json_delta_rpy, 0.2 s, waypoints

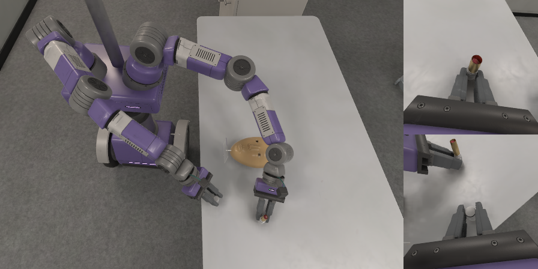R 478 442 39, 30 68 -67, 91 -41 0, 21. L 519 603 23, 76 -12 -64, -16 -99 0, 18. Camera 682 400 845, -49 -3 -87, -8 100 1

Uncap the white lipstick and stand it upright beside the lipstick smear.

{"right": {"position": {"x": -0.2, "y": 0.1, "z": -0.3}, "grip": 0.42}, "left": {"position": {"x": 0.0, "y": 0.0, "z": -2.0}, "rotation": {"roll": -0.1, "pitch": 0.0, "yaw": 0.0}, "grip": 0.47}}
